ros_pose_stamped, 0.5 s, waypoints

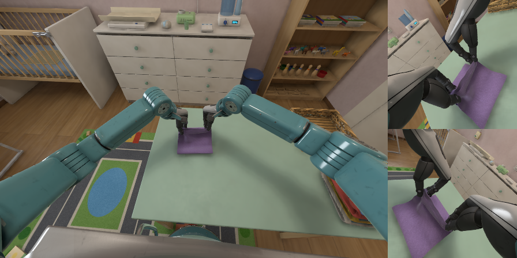R 541 -19 871, -19 6 -98, 87 48 -13, 0, tips 14 43 126, 21 50 125, 2 51 127. L 519 89 865, -21 -7 -97, -94 28 19, 0, tips 16 -38 125, 22 -51 126, 3 -48 125. Base. Camera 136 6 1374, 61 5 -79, 9 -100 0
right_pose: {position: {x: 0.5411, y: -0.0189, z: 0.8714}, orientation: {x: -0.511, y: -0.854, z: 0.021, w: 0.096}}
right_gripper: {position: 0.0000}
right_thumb: {thumb_x: 0.0141, thumb_y: 0.0427, thumb_z: 0.1255}
right_index: {index_x: 0.0209, index_y: 0.0497, index_z: 0.1254}
right_middle: {middle_x: 0.0019, middle_y: 0.0506, middle_z: 0.1269}
left_pose: {position: {x: 0.5190, y: 0.0890, z: 0.8645}, orientation: {x: 0.601, y: -0.791, z: -0.038, w: 0.107}}
left_gripper: {position: 0.0000}
left_thumb: {thumb_x: 0.0163, thumb_y: -0.0378, thumb_z: 0.1250}
left_index: {index_x: 0.0224, index_y: -0.0507, index_z: 0.1258}
left_middle: {middle_x: 0.0030, middle_y: -0.0479, middle_z: 0.1246}
base: {forward: 0.0000, left: 0.0000, turn_left: 0.000}

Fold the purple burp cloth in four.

right_pose: {position: {x: 0.5614, y: -0.0172, z: 0.8471}, orientation: {x: -0.511, y: -0.854, z: 0.024, w: 0.095}}
right_thumb: {thumb_x: 0.0179, thumb_y: 0.0736, thumb_z: 0.1122}
right_index: {index_x: 0.0190, index_y: 0.0306, index_z: 0.1161}
right_middle: {middle_x: 0.0047, middle_y: 0.0384, middle_z: 0.1201}
left_pose: {position: {x: 0.5377, y: 0.0916, z: 0.8424}, orientation: {x: 0.596, y: -0.789, z: -0.071, w: 0.132}}
left_thumb: {thumb_x: 0.0183, thumb_y: -0.0671, thumb_z: 0.1116}
left_index: {index_x: 0.0185, index_y: -0.0310, index_z: 0.1161}
left_middle: {middle_x: 0.0048, middle_y: -0.0403, middle_z: 0.1204}
base: {forward: -0.0001, left: -0.0005, turn_left: 0.000}
